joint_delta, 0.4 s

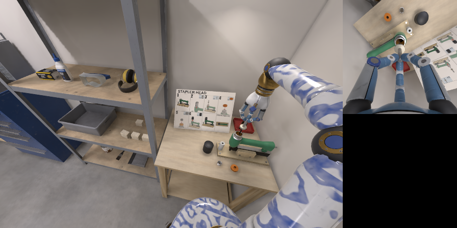R joints 36 31 50 72 -23 88 -26, 553 -48 307, 0 0 -100, 81 59 0, 6, tips 0 -11 146, 10 6 146, -9 5 146. Torso joints 461. Head 18 42. Camera 20 177 732, 71 23 -67, 31 -95 0

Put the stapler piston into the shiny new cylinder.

R509502491560498439508498t500516491i480489486m520488486
